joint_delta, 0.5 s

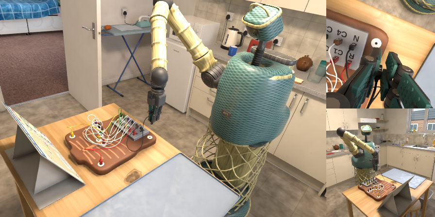R joints 152 36 26 131 -58 -52 47, 548 -206 177, 1 0 -100, -15 99 0, 11. Torso joints 513. Base. Camera 1241 535 846, -61 -60 -51, -75 65 12

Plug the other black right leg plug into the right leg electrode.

R534458392600194697765489 T501 B500500500
